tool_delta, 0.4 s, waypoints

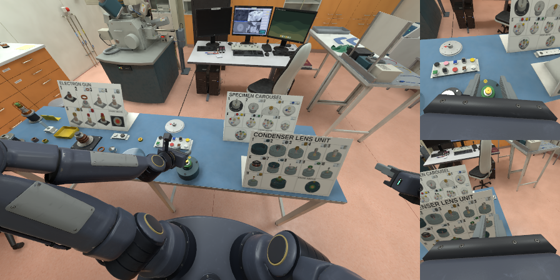R 535 395 213, 23 57 79, 96 0 -28, 18. L -119 540 382, 29 62 73, 93 0 -37, 45. Base. Camera 729, 0 77 64, 100 0 0

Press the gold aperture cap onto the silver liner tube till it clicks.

done
